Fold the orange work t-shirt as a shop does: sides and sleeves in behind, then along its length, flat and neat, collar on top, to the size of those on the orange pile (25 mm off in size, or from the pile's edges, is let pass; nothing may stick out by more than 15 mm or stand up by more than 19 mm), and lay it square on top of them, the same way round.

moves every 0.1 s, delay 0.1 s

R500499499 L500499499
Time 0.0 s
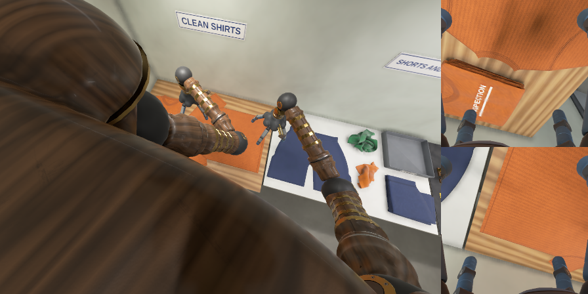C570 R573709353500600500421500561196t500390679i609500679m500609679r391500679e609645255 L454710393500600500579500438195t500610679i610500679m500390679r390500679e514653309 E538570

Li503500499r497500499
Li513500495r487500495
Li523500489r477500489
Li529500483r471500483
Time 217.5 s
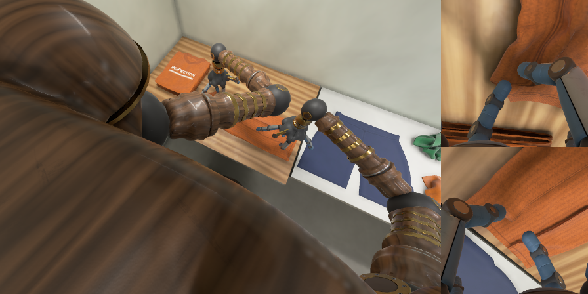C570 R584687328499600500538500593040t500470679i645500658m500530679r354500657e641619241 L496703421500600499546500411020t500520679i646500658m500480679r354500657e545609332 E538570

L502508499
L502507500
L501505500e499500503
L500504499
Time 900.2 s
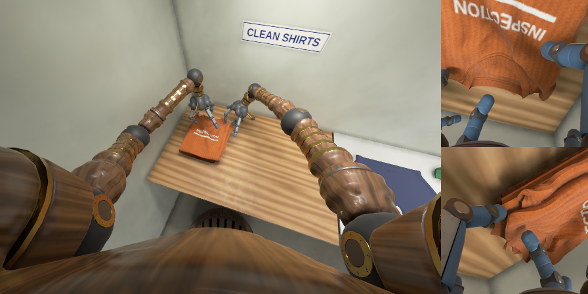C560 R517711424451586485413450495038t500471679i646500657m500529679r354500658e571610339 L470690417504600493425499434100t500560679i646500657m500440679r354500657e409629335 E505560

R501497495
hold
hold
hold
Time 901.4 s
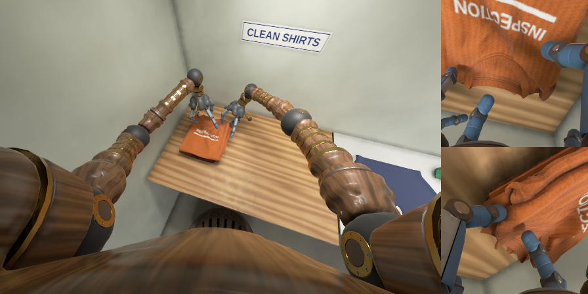C560 R511711423452586485413450495038t500471679i646500657m500529679r354500658e571611339 L470690417504600493425499434100t500560679i646500657m500440679r354500657e409629335 E505560

hold
R500498497
Rt500501500m500499500
R501499497500500501500t500505500m500495500
R502499497
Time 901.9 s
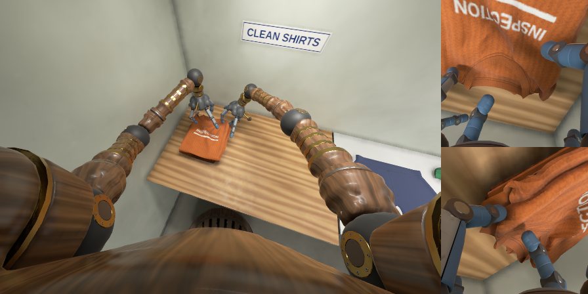C560 R511711423452586485413450495038t500471679i646500657m500528679r354500658e571611339 L470690417504600493425499434100t500560679i646500657m500440679r354500657e409629335 E505560

R502499496t500505500m500495500
R502499496t500505500m500495500
R502500497500500501500t500505500m500495500
Rt500505500m500494500
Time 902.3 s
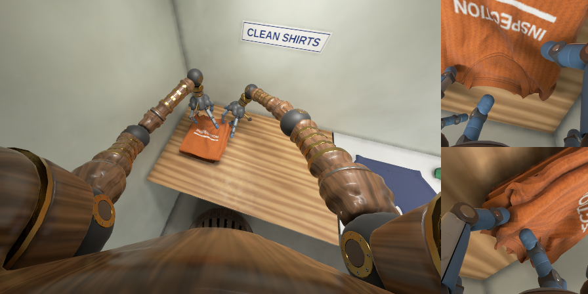C560 R511711423451586485414450495025t500478679i646500657m500523679r354500658e571611339 L470690417504600493425499434100t500560679i646500657m500440679r354500657e409629335 E505560

R501499496t500505500m500494500
R502499496t500505500m500494500
R503500496500500501500t500505500m500494500
Rt500505500m500494500
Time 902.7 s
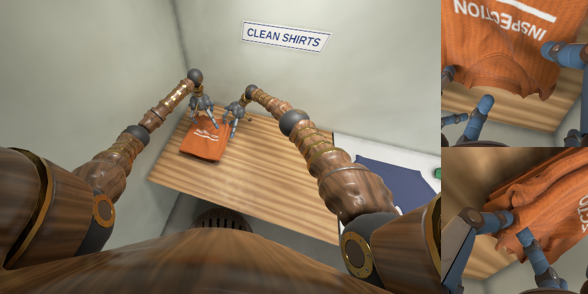C560 R511712423450585484414449495012t500484679i646500657m500516680r354500658e570612339 L470690417505600493425499434100t500560679i646500657m500440679r354500657e409629335 E505560

R501499496t500505500m500493499
R501499496t500506500m500493499
R502499496500500501500t500506500m500492501
R502499496t500508499m500491499
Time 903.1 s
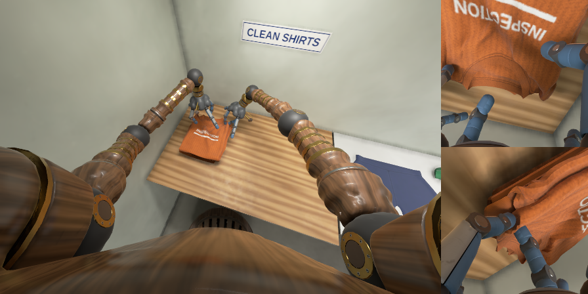C560 R512713423449585484415448495003t500489680i646500657m500511681r354500658e569612339 L470690417504600493425499434100t500560679i646500657m500440679r354500657e409629335 E505560

R501499496t500509498m500489496
Rt500516491i497500502m500474487r504500503
Rt500524483i494500505m500459475r506500505
Rt500529478i492500506m500451467r508500506
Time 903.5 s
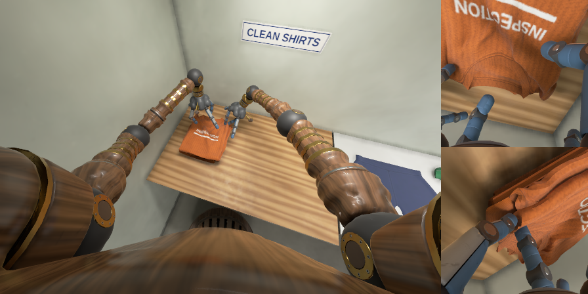C560 R512713423448584484415447495000t500492682i645500659m500512684r355500658e567612339 L470690417504600493425499434100t500560679i646500657m500440679r354500657e409629335 E505560

Rt500530479i492500506r508500506
Ri492500506r508500506
Ri492500505r508500505
Ri492500505r508500505
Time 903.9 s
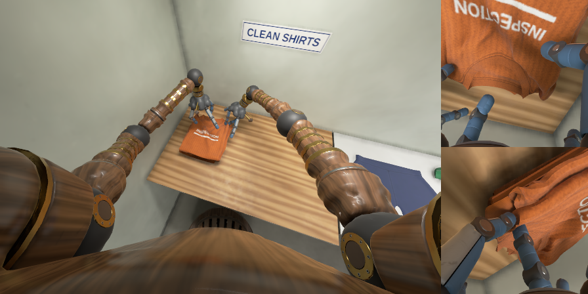C560 R512713423448584484415447495000t500490682i635500666m500509683r365500666e567612339 L470690417505600493425499434100t500560679i646500657m500440679r354500657e409629335 E505560

Ri492500505r508500505
Ri492500505r507500504
Ri491500505r507500504
Ri491500504r507500504
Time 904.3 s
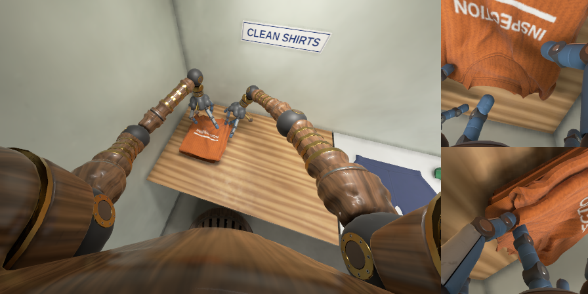C560 R512713423448584484415447495000t500490682i626500672m500509683r375500672e567612339 L470690417504600493425499434100t500560679i646500657m500440679r354500657e409629335 E505560

Ri493500503r506500503
Rr506500503
Ri498500501
R501496496
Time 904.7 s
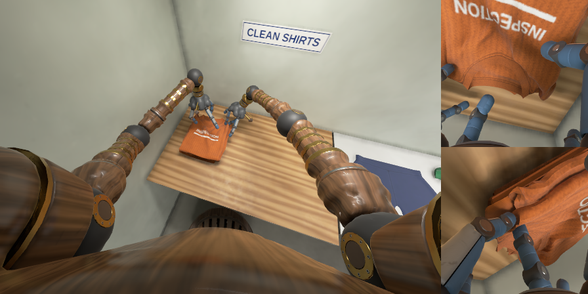C560 R512713423448584484415447495000t500490682i617500676m500509683r382500676e567612339 L470690417504600493425499434100t500560679i646500657m500440679r354500657e409629335 E505560

R501495495
R502494495
R503494496
R504494496t500526483i498500501m500463476r501500501
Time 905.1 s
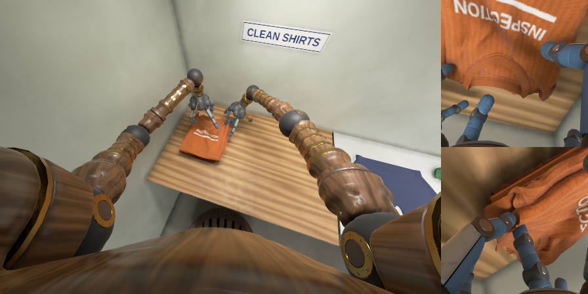C560 R512712422449584484415447495000t500489682i616500677m500509683r384500677e571612338 L470690417505600493425499434100t500560679i646500657m500440679r354500657e409629335 E505560

R504494495t500520488i497500502m500472484r503500502
R505494495t500518490i498500501m500475487r502500501
R505494496r501500500
R505495496i501500499r499500499
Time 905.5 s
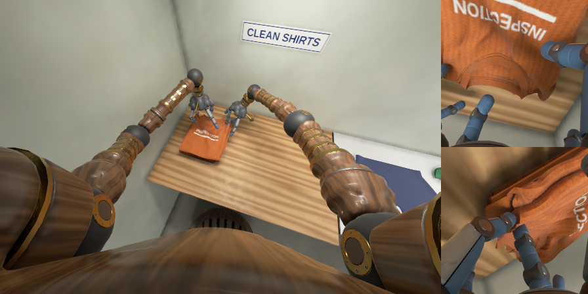C560 R514710422449584484415447495000t500489682i614500678m500509683r386500678e575612338 L470690417505600493425499434100t500560679i646500657m500440679r354500657e409629335 E505560

R507496496e500497501
R507497495e501497502
R507497496i501500500r499500500e498497501
R506497496
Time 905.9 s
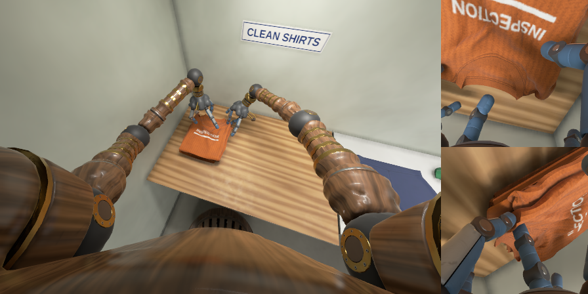C560 R516709421449584484415447495000t500489682i614500677m500509683r386500677e579611337 L470689417505600493425499434100t500560679i646500657m500440679r354500657e409629335 E505560

R505497496
R504498496
R503498497
hold
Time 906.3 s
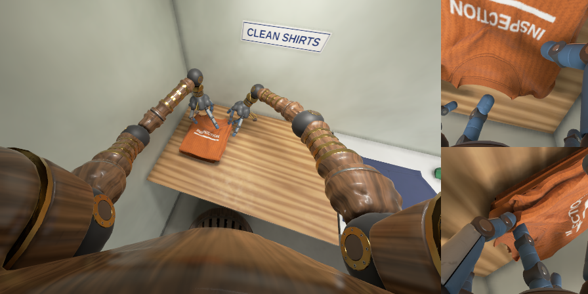C560 R518709420448584484415447495000t500489682i615500677m500509683r385500677e582611337 L470690417504600493425499434100t500560679i646500657m500440679r354500657e409629335 E505560

hold
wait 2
R501499498
R501499499
hold
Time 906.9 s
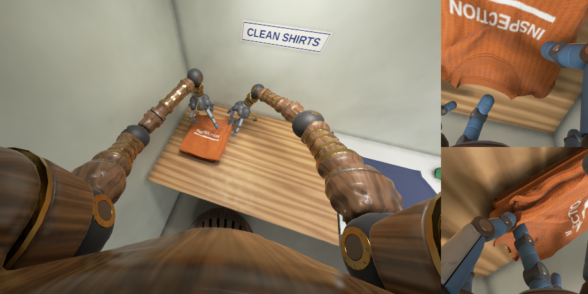C560 R519709420448584484415447495000t500489682i615500677m500509683r385500677e582611337 L470690417504600493425499434100t500560679i646500657m500440679r354500657e409629335 E505560

hold
hold
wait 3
R500500498
R500502498
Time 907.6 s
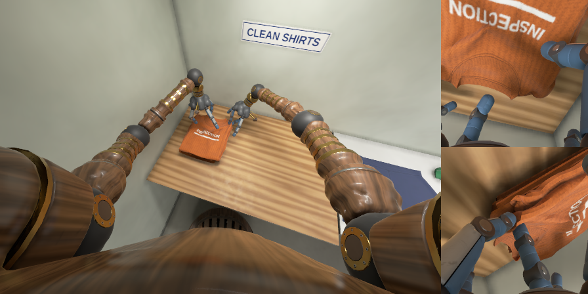C560 R519709421448584484415447495000t500489682i615500677m500509683r385500677e582611337 L470690417504600493425499434100t500560679i646500657m500440679r354500657e409629335 E505560

R499503497
R499503497
R499503498
R500502498
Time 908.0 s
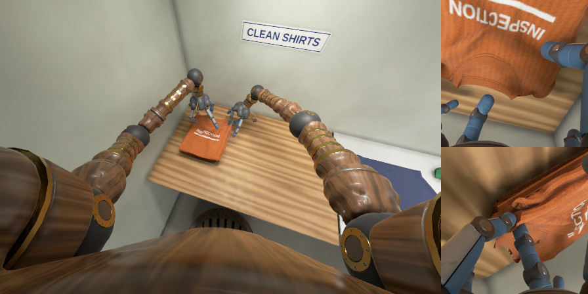C560 R518711421448584484415447495000t500489682i615500677m500509683r385500677e580612337 L470690417504600493425499434100t500560679i646500657m500440679r354500657e409629335 E505560

hold
hold
hold
R500500497501500497500t500516491i503500498m500477488r497500498
R500502497501500494500t500505494i515500492m500491494r485500492
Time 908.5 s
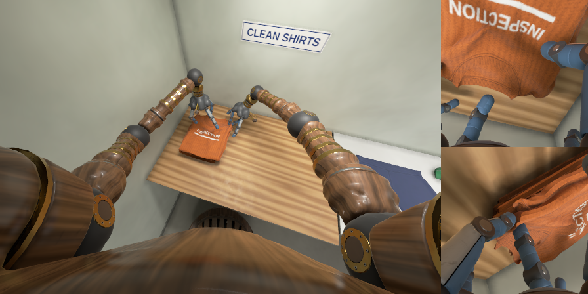C560 R518712421448584484415447495000t500489682i615500677m500509683r385500677e578612337 L470690417504600493425499434100t500560679i646500657m500440679r354500657e409629335 E505560

R501501498501500493500t500492498i522500488m500509498r478500487
R503499498501500493500t500490498i521500487m500512498r475500484
R503498498501500493500t500490499i515500489m501519500r483500487
R503498498500500493500i506500495m500509497
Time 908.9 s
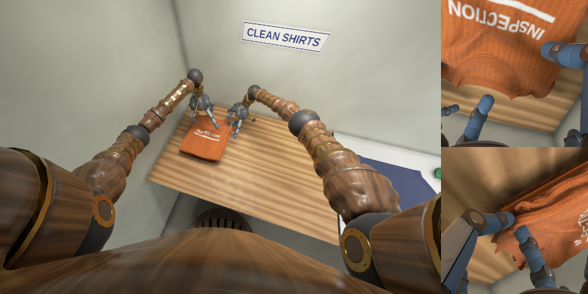C560 R519713421457589485411456494011t500483679i637500665m500514681r363500665e579611338 L470690417504600493425499434100t500560679i646500657m500440679r354500657e409629335 E505560

R502498498500500493500t500499500i505500496m500502498
R502498498501500494500i505500496
hold
R501498498500500499500m500499500
